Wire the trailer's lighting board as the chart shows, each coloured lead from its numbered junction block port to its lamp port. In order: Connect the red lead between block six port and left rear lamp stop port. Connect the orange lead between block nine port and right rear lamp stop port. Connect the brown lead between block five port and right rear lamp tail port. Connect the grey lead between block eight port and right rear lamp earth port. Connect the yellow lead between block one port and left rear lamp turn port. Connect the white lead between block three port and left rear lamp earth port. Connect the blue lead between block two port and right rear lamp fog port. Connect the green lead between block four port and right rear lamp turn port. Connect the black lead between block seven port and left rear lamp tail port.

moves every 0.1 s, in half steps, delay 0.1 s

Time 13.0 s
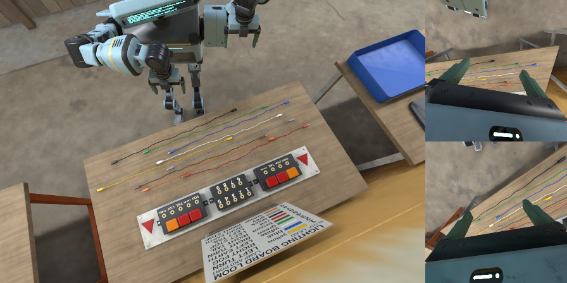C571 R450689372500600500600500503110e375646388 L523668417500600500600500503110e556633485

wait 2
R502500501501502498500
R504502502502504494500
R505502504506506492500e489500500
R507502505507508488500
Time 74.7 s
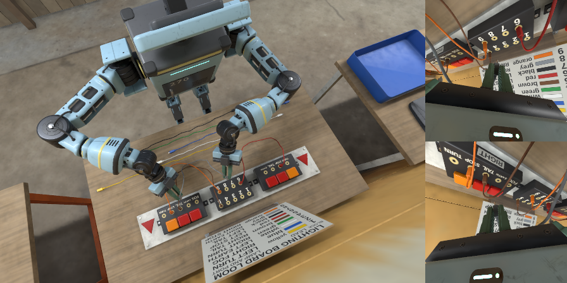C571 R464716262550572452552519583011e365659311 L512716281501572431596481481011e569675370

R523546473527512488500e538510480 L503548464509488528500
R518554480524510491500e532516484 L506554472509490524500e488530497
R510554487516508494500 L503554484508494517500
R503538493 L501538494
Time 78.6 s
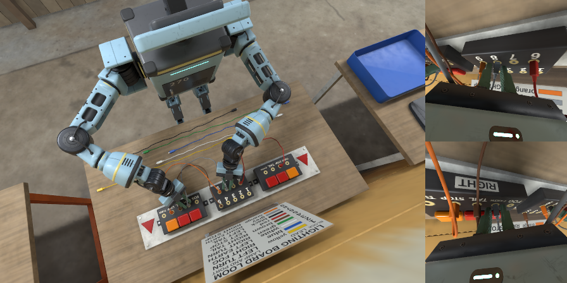C571 R469738257552576462559500580020e374667306 L512738275493577436599500489020e565687369

R500502500 L501504503
R493490506 L500492509
R484474510 L503476519
R474458519501498503500 L503458532501502498500
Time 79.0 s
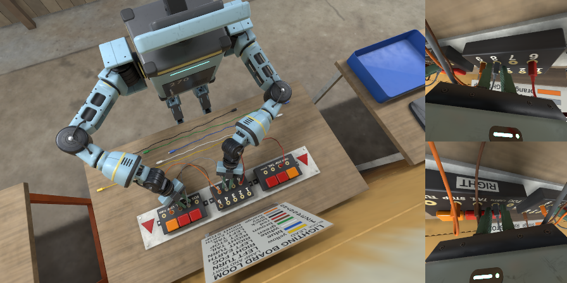C571 R467735258552576462560500580020e372666307 L513736277493577436599500489020e567686370

R465448528501496507500 L501448542506504496500
R457438533502492516500 L497438549513508491500
R454432534504488526500 L494432552520514485500
R455438532506484531500 L492436547526516481500e495432487
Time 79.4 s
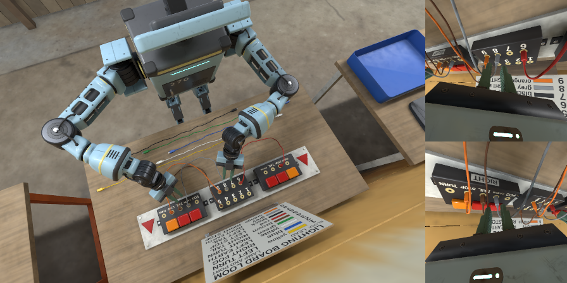C571 R458722265545582465554506584020e364658312 L512722287495582443598494482020e571677372

R458448529507482534500e495456511 L490446542529516480500e484434482
R454462523507484534500 L491460540529516480500
R450470519505484533500 L492470538529516480500
R444482516504482535500 L494482537529516480500
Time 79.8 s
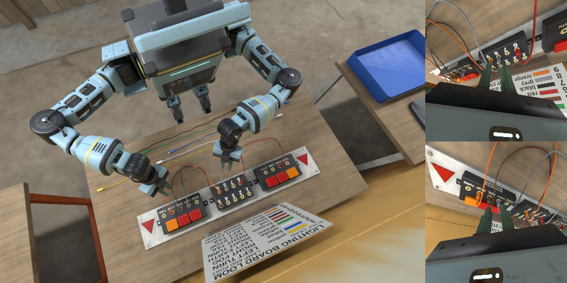C571 R447712270527592473541515590020e362651314 L511713296502593462594485468020e567665368

R441488515504482535500 L492488536527516479500
R437496513505484533500 L494494537527516479500
R436500511505484533500 L496498538527516479500
R432504509504484535500e494488508 L496502538526516481500
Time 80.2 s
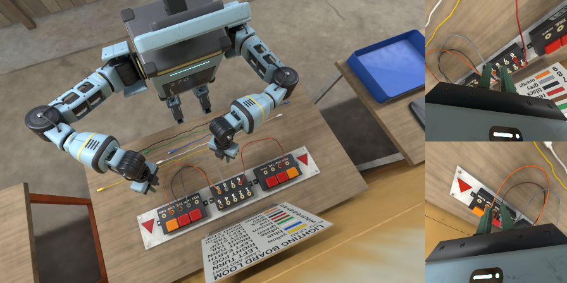C571 R434711273506597477524521595020e360649316 L510711304513597481586479453020e561660365

R430506508504484535500e491488509 L498506539526516481500
R430508508505484533500 L498508539527516479500
R429510507505484533500 L497510536527516479500e467488485
R427510506504484535500 L498510534526516481500e466472489
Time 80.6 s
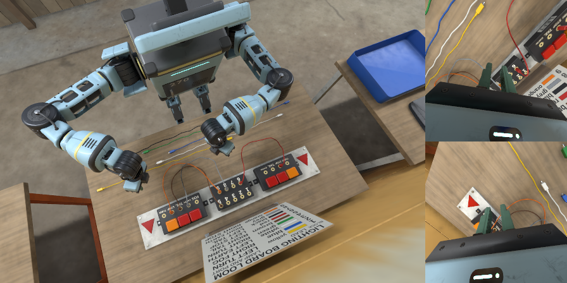C571 R418712274484597480506522597020e357648318 L509712313526596498575478438020e555658362

R427514506504484535500e486512507 L497514536526516481500e463464490
R427520506503484532500e481526507 L499518537527516479500e458462490
R425522506505484533500e481524509 L499522537527516479500e454466490
R425524506504484535500e483516508 L497522536526516481500e451468491
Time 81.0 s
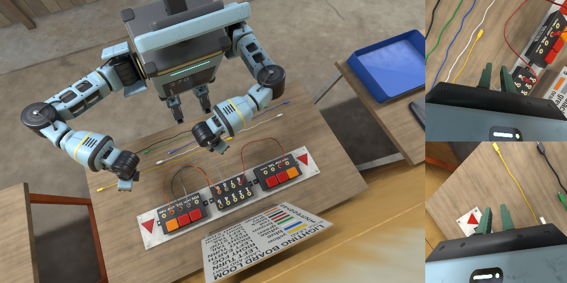C571 R402716275463590479488518598020e354652319 L509716321542590513563481425020e546650360

R425530506502484534500e484514510 L499528537526516481500e453490487
R425538506503484532500e480528511 L499538537526516481500e459518484
R426546504505484533500e480538511 L497546536526516481500e459528484
R423562505505484533500e480544511 L497562536526516481500
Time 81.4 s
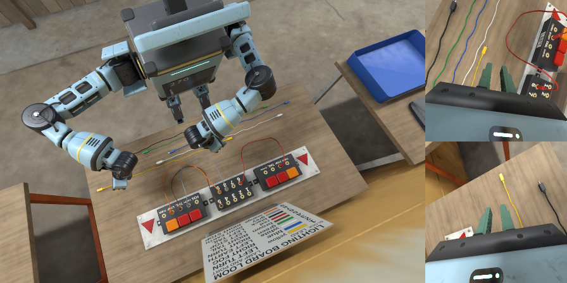C571 R385724276444579475472511596020e349658322 L508724329556579524551489415020e537651357

R428570505502484529500e482542511 L498568534523514482500
R438566505502488525500e490542507 L498566530520512485500
R450556504502490521500e493540506 L498556523517510488500
R464542501502492516500e493532506 L499544517513508491500
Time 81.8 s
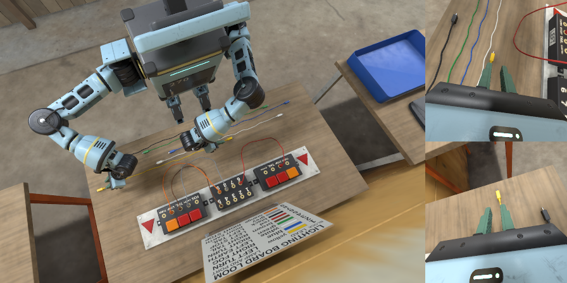C571 R371738277432567470462502592020e346667324 L507738336568567530542498409020e528662354

R475528502501494512500 L500528511507506494500
R487512501 L499512506503504497500
hold
hold
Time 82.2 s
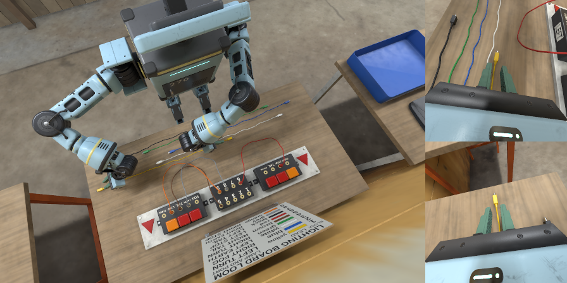C571 R368742277430564469459500591020e346669324 L507742338571564530539501408020e526666353

hold
R492506494 L512506503
R479512488 L525512507
R468518483 L536518512
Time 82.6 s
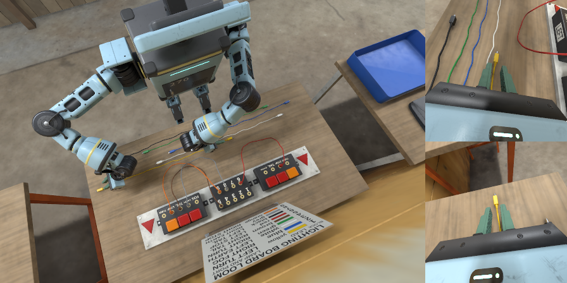C571 R366743276430564469459500591020e345670325 L510743338570564530539501408020e529666353

R463522481e487514514 L542522515
R465526484 L538526513
R473526488 L530526511498500499500
R484522491498500499500 L519522506
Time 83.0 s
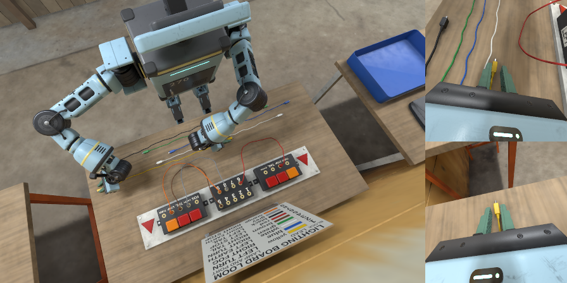C571 R358749272430564469460500591020e344672327 L518748341571564530539500408020e535668354

R493518497 L509518504
R496514498 L502512501
R498508499 L500508500
hold
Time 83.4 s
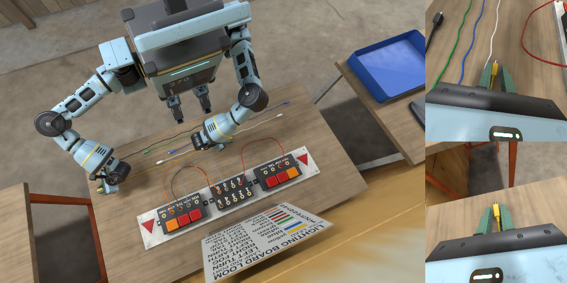C571 R357751272430564469460501591020e344673326 L519751342571564530539499408020e536670355

hold
R500506500501500498480 L498502499500500500480
hold
hold
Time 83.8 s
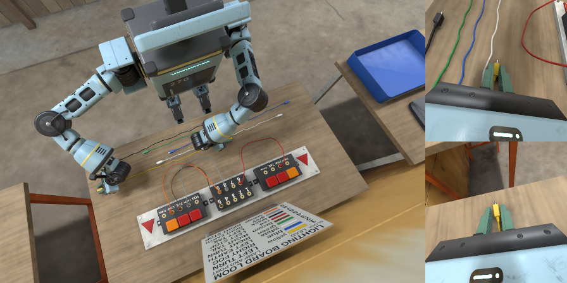C571 R358751272430564469460501592012e344673326 L519751342571564530539500408011e535670355

R499506497
R499504497 L500500496499500502500
R500490496502500496500 L500488496498500504500
R503472497501498492500 L500470496495500506500
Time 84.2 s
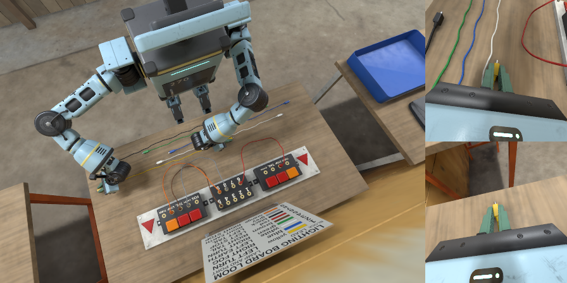C571 R357750272430565469460500592011e343673327 L519750342570565529539500408011e536669355

R515452500501500487500 L505450498491500509500e529448509
R531442510501500483500 L513442501489500510500
R560442518497500481500 L530444507486500511500
R587450526495500482500 L545452512484500510500
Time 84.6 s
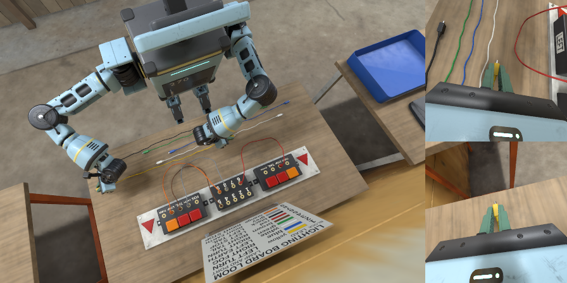C571 R365739274439573468460506591011e339670331 L522739342565573523539494408011e546657358

R601456528495502482500 L556458512483500508500
R602462531495502482500e527484469 L555462514483498508500
R602466533494500484500e534480463 L557466515484498506500
R603468534494500484500 L557470515486500507500
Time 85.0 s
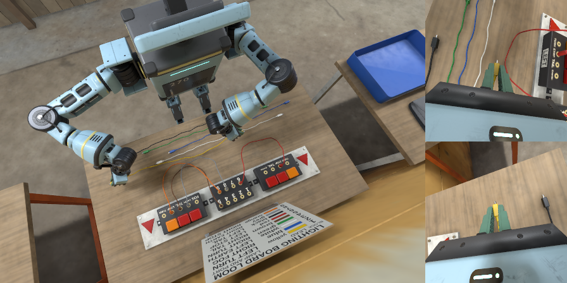C571 R387730281449578465461515591011e345667325 L535730345560579513540485410011e561647368

R606472533494502484500 L559472516486500507500
R606474533494502484500 L557472515484500506500e557466559
R604474532494500484500 L556474512484500506500
R604474532495500482500e568482456 L554476511484500506500
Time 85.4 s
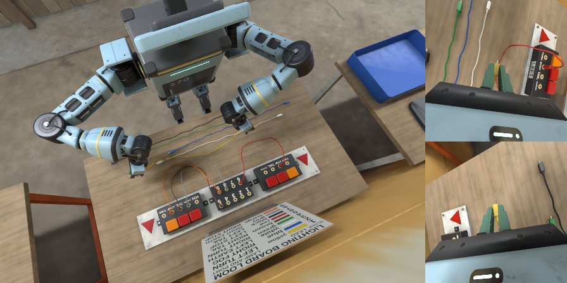C571 R410723288459582461464525590011e357664315 L548724348556583503541476412011e575640381

R606478533495500482500e574480457 L552478511482498505500
R609478530493500481500e580480459 L551478508481498507500
R609480530493500481500e586470464 L550482505481500507500
R608480527493500481500e590468471 L549482504481500507500
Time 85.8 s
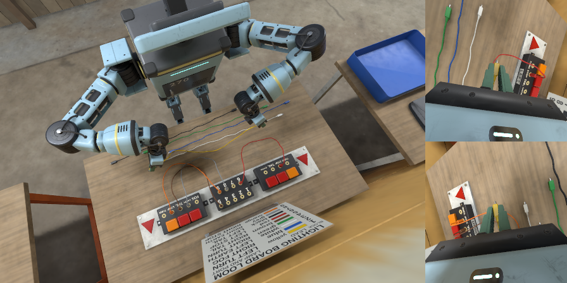C571 R434719295470585457468534589011e375658306 L559719350552585492543466416011e586638397

R608484527494500480500e590480477 L548484502481500509500
R611486526492502479500 L547486499479500508500
R612488524492502479500 L543486497479500508500e537528574
R610490524493500477500 L542490495479498508500e538544572
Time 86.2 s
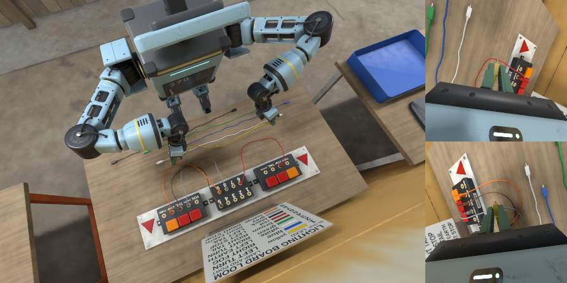C571 R458715301483586452475543587011e396656302 L569716350546586479546456422011e595642413

R611490522491500476500 L543490493478498510500
R612492520492500474500 L539492491477500512500
R614494514493502473500 L537492486476498513500
R616492506494502469500e571504508 L536492479473496516500
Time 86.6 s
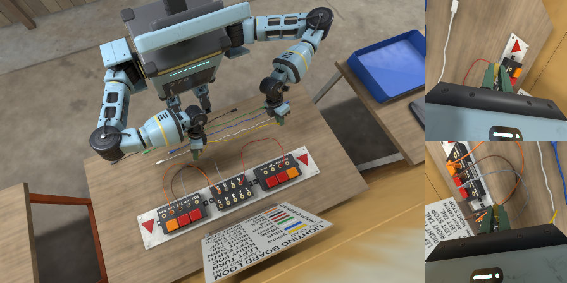C571 R483713306499585447486552584011e415657302 L578714347539585465551448432011e600650429

R614494497493504466500 L533492471471496520500
R608492485495506463500 L530494468470494522500
R597494474498506462500 L524494462473492525500
R585496464500506461500e517536501 L518494455475492526500
